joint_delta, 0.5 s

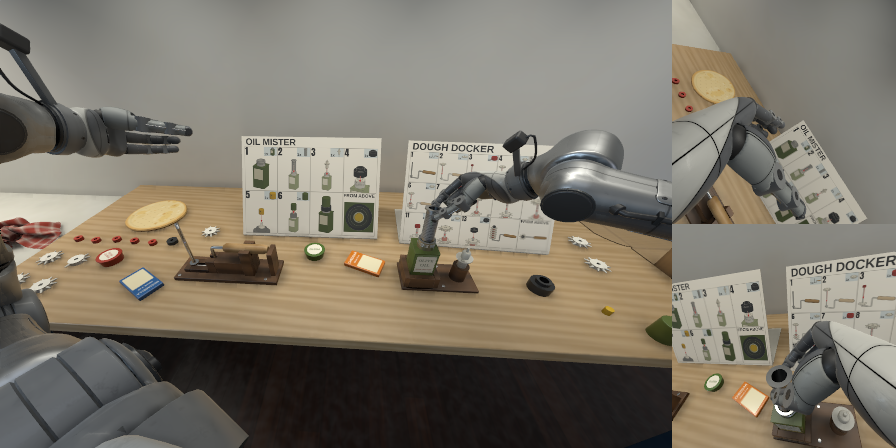R joints 90 48 -74 109 85 -42 82, 618 90 196, -35 59 -73, 92 36 -15, 13, tips 15 31 134, 17 71 135, 7 49 68, -11 47 61. L joints -10 66 79 126 -108 97 -67, 377 546 357, 91 -32 -24, -24 -92 32, 104, tips 9 10 133, 25 -112 135, 6 -113 135, -11 -113 131. Torso joints 633. Base. Camera 129 48 487, 69 42 -59, 52 -86 0

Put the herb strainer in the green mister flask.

R444525485575276562610487t501514496i502487496m500500500r500500500 L500502500498500500500500 T498 B500500500
